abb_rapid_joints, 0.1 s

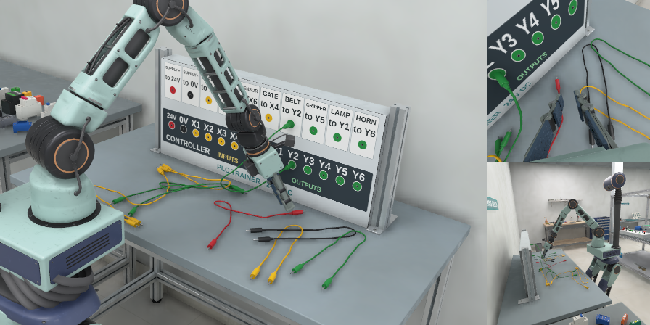R joints 18 35 -8 113 -24 3 36, 546 -266 70, 39 -28 -87, -59 -81 0, 28. Torso joints 347. Base. Camera -715 -863 796, 79 46 -41, 52 -85 6
MoveAbsJ [18.2,35.4,-7.9,113.5,-24.1,3.2,36.3], vmax, fine, tool0;
g_MoveTo 27.5;
Set_torso [346.5];
Set_base [0.0,0.0,0.0];

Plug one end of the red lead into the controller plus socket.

MoveAbsJ [15.4,39.5,-8.7,105.5,-21.8,7.5,38.2], vmax, fine, tool0;
Set_base [0.2,0.0,0.0];
